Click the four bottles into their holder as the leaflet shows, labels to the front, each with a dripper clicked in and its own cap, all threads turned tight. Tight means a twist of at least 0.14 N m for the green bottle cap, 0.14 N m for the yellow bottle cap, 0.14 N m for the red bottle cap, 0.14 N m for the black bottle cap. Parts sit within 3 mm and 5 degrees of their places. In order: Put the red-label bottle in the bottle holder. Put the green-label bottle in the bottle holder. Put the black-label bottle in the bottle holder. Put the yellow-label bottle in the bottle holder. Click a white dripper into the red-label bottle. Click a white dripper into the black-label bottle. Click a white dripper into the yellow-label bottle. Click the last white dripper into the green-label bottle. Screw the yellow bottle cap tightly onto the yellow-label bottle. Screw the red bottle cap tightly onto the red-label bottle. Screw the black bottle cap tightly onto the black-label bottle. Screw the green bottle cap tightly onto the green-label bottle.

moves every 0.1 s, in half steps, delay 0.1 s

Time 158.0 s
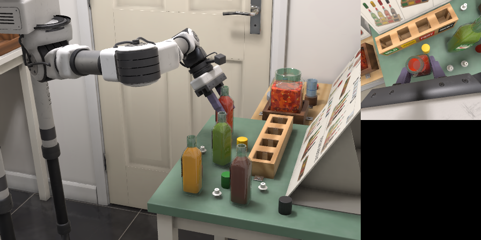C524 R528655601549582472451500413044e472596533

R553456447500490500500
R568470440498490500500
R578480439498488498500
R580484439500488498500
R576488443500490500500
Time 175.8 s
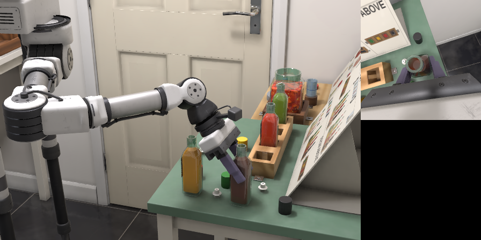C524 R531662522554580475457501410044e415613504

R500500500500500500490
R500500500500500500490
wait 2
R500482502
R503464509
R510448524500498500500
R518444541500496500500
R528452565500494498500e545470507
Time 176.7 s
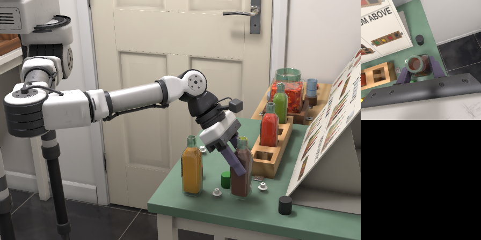C524 R532657524554580476458501409044e417610505

R536464582500494500500e563468512
R542470595500494500500
R544470596500494500500
R542472595500494498500
R539478589500494498500
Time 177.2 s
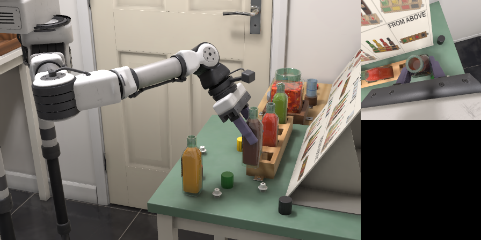C524 R541647544555581479462501407044e433603508

R534494570500496500500
R528512545500496500500
R517518521
R509514507
hold
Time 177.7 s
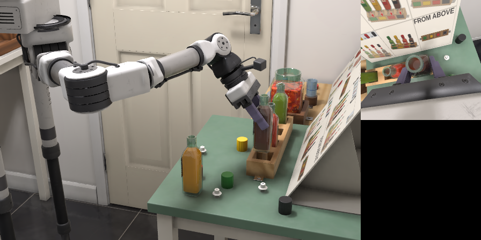C524 R549647560556580481466501406044e447603514

R500502500
hold
hold
hold
R498504500
R498516498
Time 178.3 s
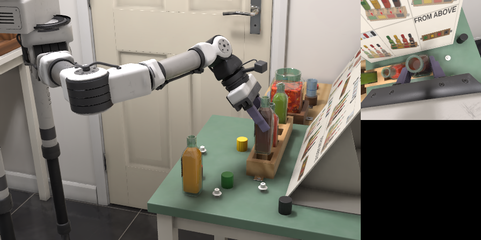C524 R550648560556580481466501406044e448603514

R498530498498500502500
R500542498
R500548500500500500500
R500552500
R498546500
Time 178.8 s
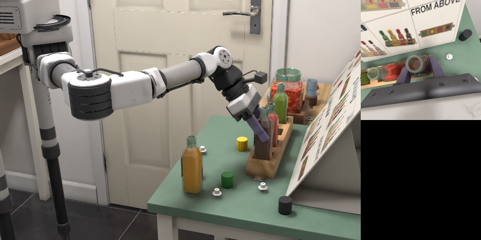C524 R550657559556580480466500406044e448607514

R498538502
R498538500
R498536500
R496530499
hold
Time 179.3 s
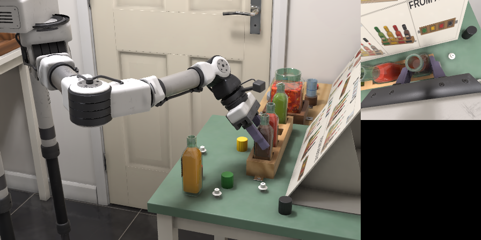C524 R550661560558579479466500406044e448610514

hold
hold
R500506500502500502500
R498508502501500504500
R498500502503500507500
R498494500
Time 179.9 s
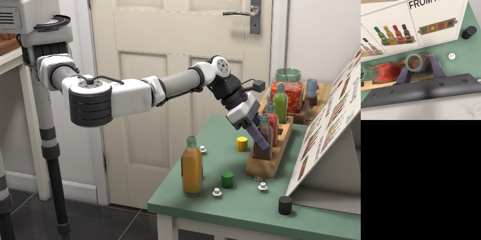C524 R550661560558579479466500406044e448610513

R498492500
hold
hold
R498496500500500500514
R498498500
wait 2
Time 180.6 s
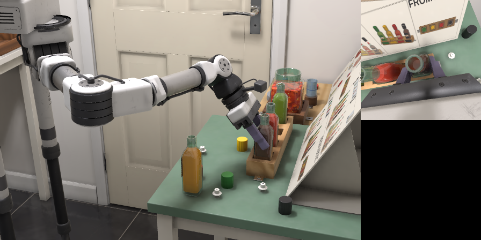C524 R550661560556580480466500406044e448610514

hold
hold
hold
hold
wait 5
R489488504
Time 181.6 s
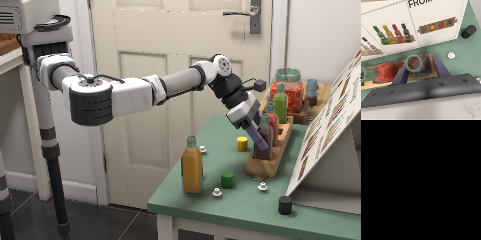C524 R549661560556580480466500406058e448610514

R474472510
R451454517502500502500
R432444520
R420446504502502502500
R416454483
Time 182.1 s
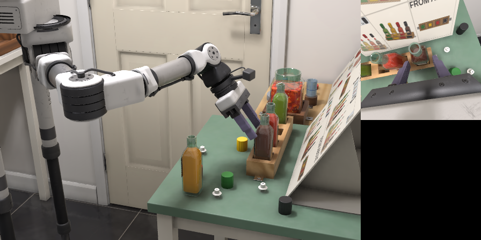C524 R540652563555581481466501406058e443605512

R418460457
R420462439501500504510
R422462427
R425462424
R427464424502502502500
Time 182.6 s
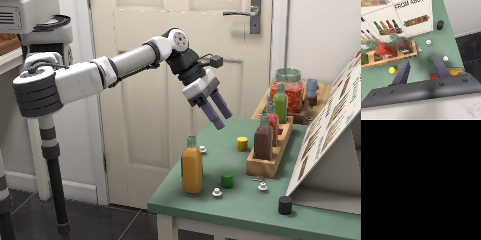C524 R519642552554582481465501406062e419601505

R430470431
R444490445
R459510461500502502500
R479520479
R493518491500500502500
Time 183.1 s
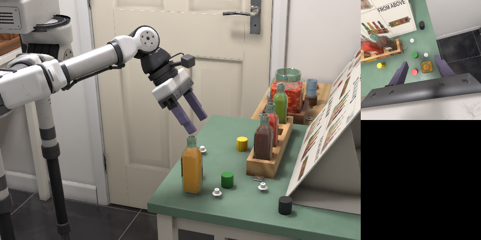C524 R504637536553583481464501407068e395603505

hold
R500504500
hold
hold
hold
R500518500500502500500
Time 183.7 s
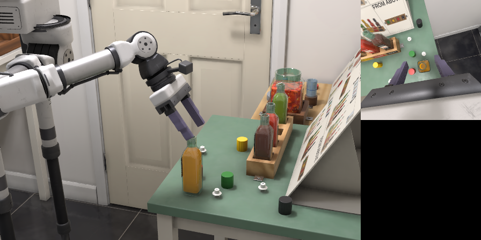C524 R503639535552583481464501407068e393604505

R498538500500504500500
R498568502500506502500
R496586501500506502500
R498588502500504500500
R498572500500502500460
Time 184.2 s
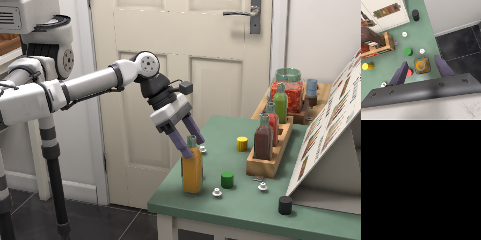C524 R502654535551583478460501408068e394610505

R498548500500500500460
R500526500500500500460
R500510500
R500502500500500500460
R500500500500500500460
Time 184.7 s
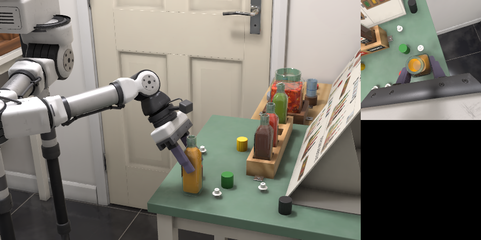C524 R502663535551583478460501408044e393616505

R500500500500500500490
R500500500500500500490
R500500500500500500490
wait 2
R502482502
R505460507
R515438521
R526428538500498500500
R541436561
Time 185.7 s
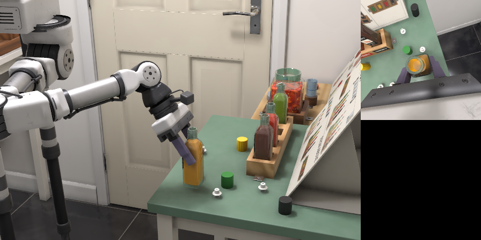C524 R503656537551583478460501408044e396613505

R551450579500498500500e602456497
R553466591
R552478597500498498500
R549486601500498498500
R549492601
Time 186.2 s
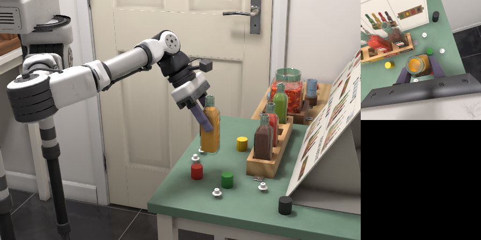C524 R515645557551584479461501408044e422603506

R547496602500498500500
R549500601
R556502598500498500500
R563502591
R575500578500496498500
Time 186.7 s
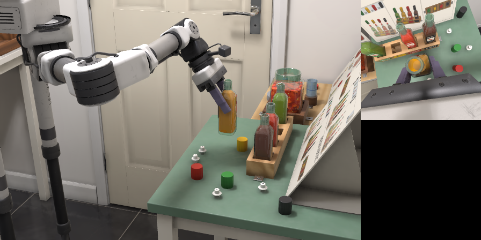C524 R529644582551584480462500407044e453599517

R588498562
R601498542
R604502524500498500500
R590510506
R569516496500496498500
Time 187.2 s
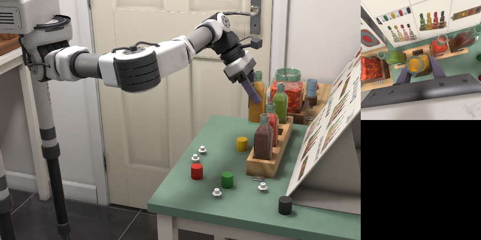C524 R552645597551584480464500407044e473599533

R542518492
R521512493
R507506495
hold
hold
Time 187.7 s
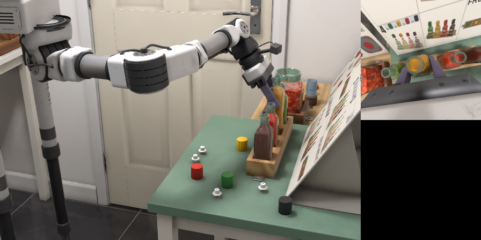C524 R563649596552583482466501406044e476601537

hold
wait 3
R498510500
R498522500
R498538500
R498546500500500502500
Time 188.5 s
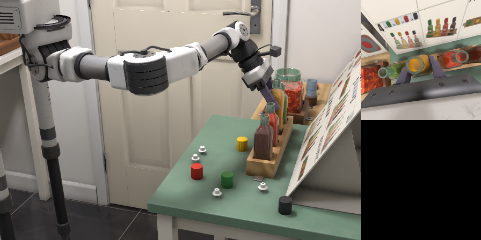C524 R562651596552583482466501406044e476603536

R498548500
R500546500
R500542500
R498540500
hold
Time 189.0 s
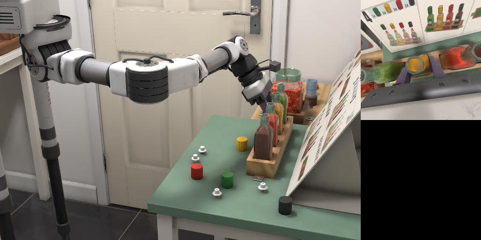C524 R562661596552583481466500406044e477608536

R498534500
R498530500
hold
hold
R498520500
R498512500
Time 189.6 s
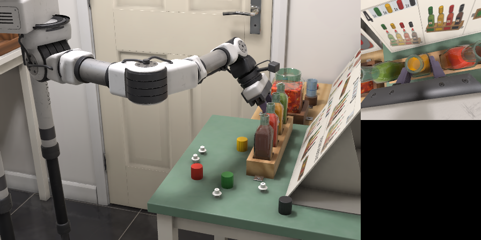C524 R562661596554582481467500406044e477608536

R498504500
R498496500
R498494500
hold
hold
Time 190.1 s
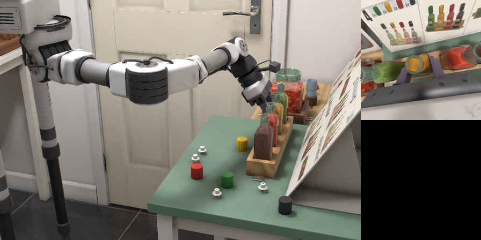C524 R562662596553583482467501406044e476608536

R500498500500502502514
R500500500
hold
hold
hold
R498502500500502500500
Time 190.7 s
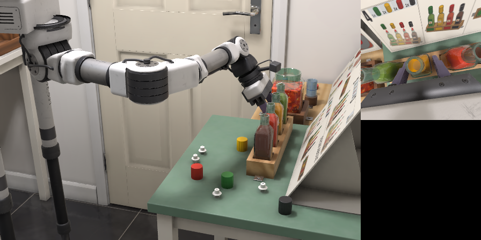C524 R562661596552584482467500406058e477608536

hold
hold
hold
R487490504
R468480509502498502500
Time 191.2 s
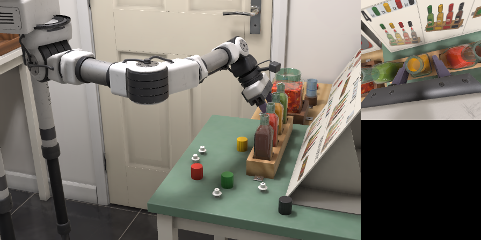C524 R562661596552584481466500406058e477608536

R437480515501498504500
R413490515501498504470
R399500501501498504500
R396508478501498504500
R400512454
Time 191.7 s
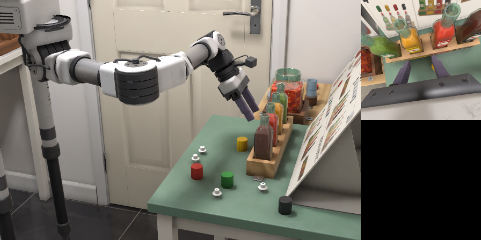C524 R543658598550585483467501405047e471606531

R404512439501498504500
R409510431
R410508429
R409510431499500504500
R412514438
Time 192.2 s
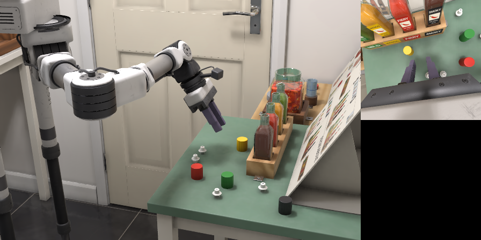C524 R518661582549586485469501405028e449607514

R428526453501498504500
R450536468
R474532484
R491522495
R498512500
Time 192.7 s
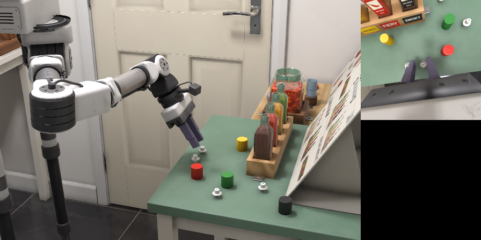C524 R505667574547587486470501405028e429610507

R500504500
hold
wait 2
R500512500
R500526500
R500536502
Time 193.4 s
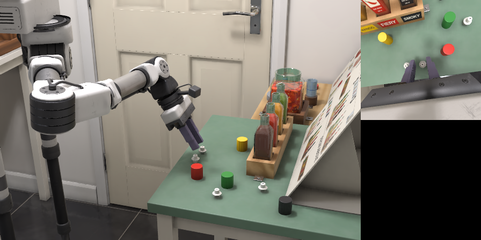C524 R504669574547587486469501405028e429611507

R500538502
R498528500
R498516498498500500472
hold
R500502500
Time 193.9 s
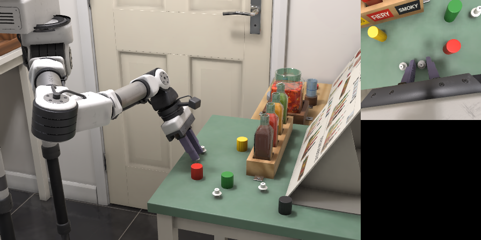C524 R504676574547587486469501405028e429615507

hold
hold
hold
hold
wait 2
R506482501500498500500
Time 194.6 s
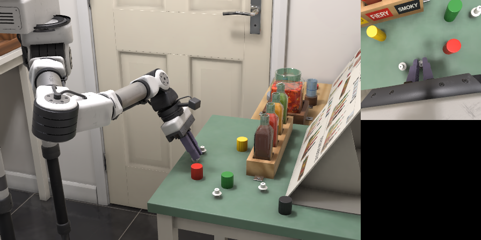C524 R504677574547587485469500405011e429615507

R514460502500496500500e508468501
R536436505502494500500
R560420507502492500500
R578416508500492500500
R586418509500492500500
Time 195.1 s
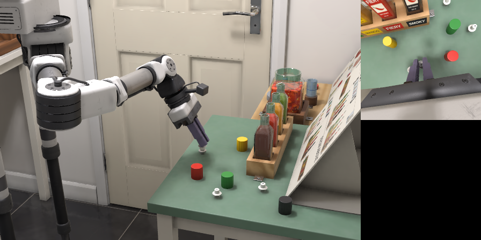C524 R511665574547587488473501404011e433608508

R587420511500492500500
R585418511500490498500
R586420509500490498500
R590422508500492498500
R594430508500492500500
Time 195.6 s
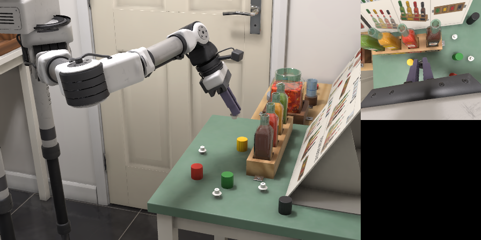C524 R533644577548587491481501402011e447598514

R592442508500492500500
R576470506500492498500
R556498505500492498500
R532516503
R514518500500498498500
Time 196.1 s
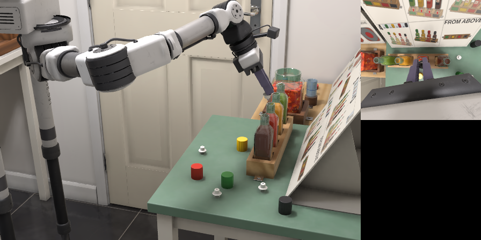C524 R554633578548587495488501401011e459594522

hold
hold
hold
R500502502
hold
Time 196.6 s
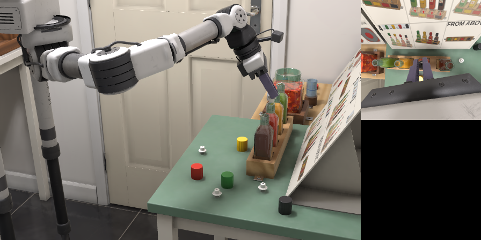C524 R556635578549587496489501401011e460595522

hold
hold
R498504500
R498512498498500500500
R498520498
R498524500
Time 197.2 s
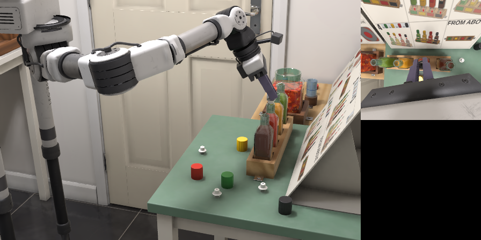C524 R556637579549587495489501401011e460596522

R500524500
R500524500
R500528500
hold
R500524500
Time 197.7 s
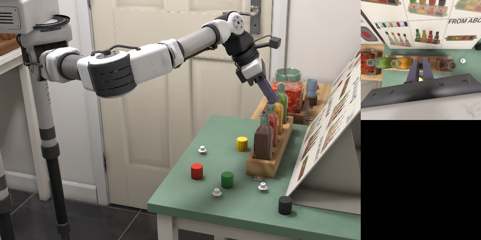C524 R555639579551586495489501401011e460597522

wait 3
R502506500500500502500
R500508500501500504500
R500502500
R500496500499500504500
hold
hold
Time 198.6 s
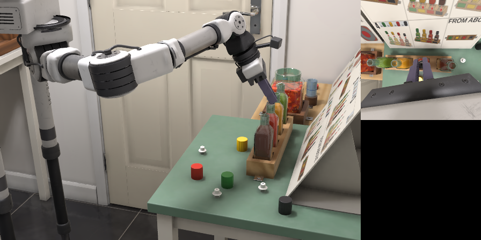C524 R555639579549587495489500401011e460597522

R500496500500500500517
R500498500
hold
hold
hold
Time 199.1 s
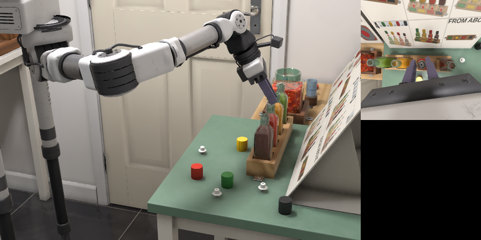C524 R555639579549587495489500401028e460597522

R500502500
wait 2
R490488497500504498500
R477478492501506496500
R453480477501510496500
R435494460499512496500
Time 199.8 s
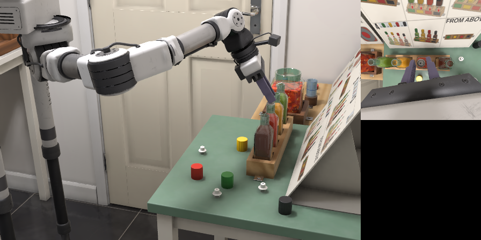C524 R553637578550587494487500401028e458595521

R427514438499514494500
R431532423499514494500
R449546409499514496500
R470552404499514496500
R495558404499514496500
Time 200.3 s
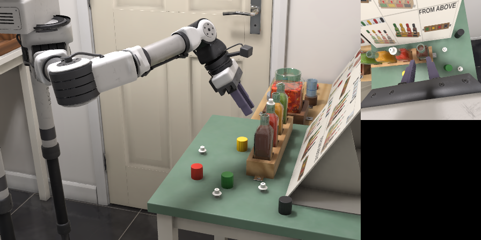C524 R537641562553584487475501403028e439598511

R515560405499514494500
R532566412499514494500
R540570423499512496500
R537572445497510495500
R528566466497510495500
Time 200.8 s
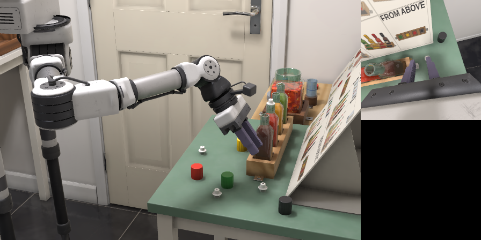C524 R541657539555581480464501407028e430609507

R515548484
R505526493
R500510500
R500504500
hold
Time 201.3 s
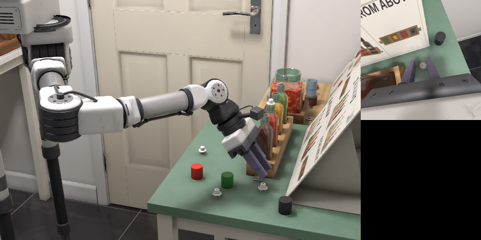C524 R545668534555580477460501408028e432616508

R500500500500502500500
hold
hold
hold
R500512500
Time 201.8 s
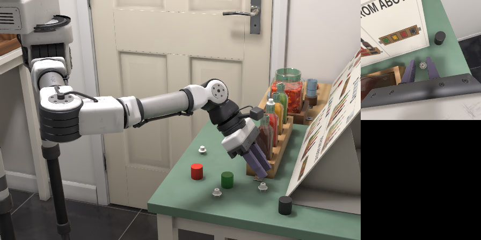C524 R545668534555580476459501409028e432616508

R502524500
R502534500
R502536500
R500528500
R500514500
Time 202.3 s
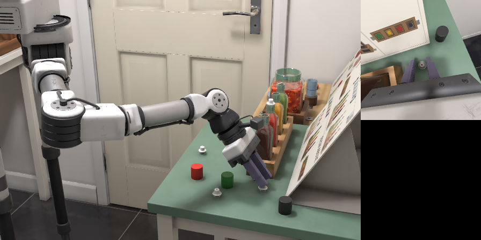C524 R545675534555580476459501409028e433619508

R500504500
hold
R500502500500498498472
hold
R498502500500500500500
